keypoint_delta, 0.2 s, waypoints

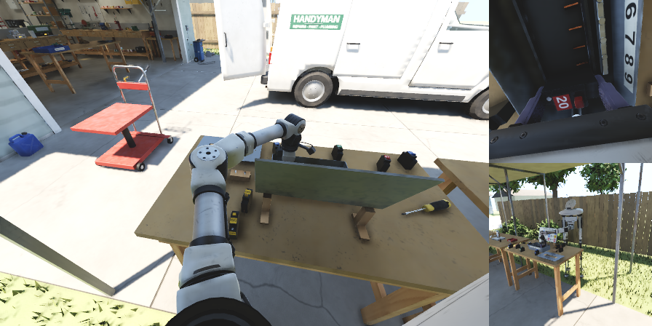R 180 536 583, 0 100 2, -18 2 -98, 76. Base. Head -20 41. Camera 593, 0 65 76, 100 0 0

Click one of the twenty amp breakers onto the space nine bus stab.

R499503499498500493502500511 B500500500
